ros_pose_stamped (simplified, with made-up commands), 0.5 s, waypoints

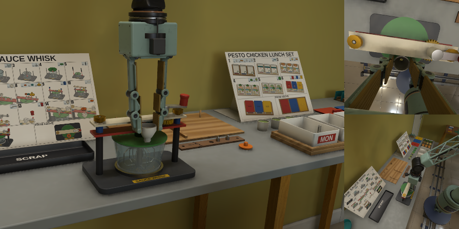R 252 -554 1020, -1 6 -100, -100 0 1, 43. Base. Camera 651 259 1303, -48 -83 -28, -87 48 6
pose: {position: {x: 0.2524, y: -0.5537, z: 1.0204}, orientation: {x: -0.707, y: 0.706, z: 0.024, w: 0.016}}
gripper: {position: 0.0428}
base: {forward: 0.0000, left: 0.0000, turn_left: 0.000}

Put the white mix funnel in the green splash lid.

pose: {position: {x: 0.2516, y: -0.5542, z: 1.0144}, orientation: {x: -0.708, y: 0.706, z: 0.021, w: 0.020}}
gripper: {position: 0.0331}
base: {forward: -0.0007, left: 0.0000, turn_left: 0.000}
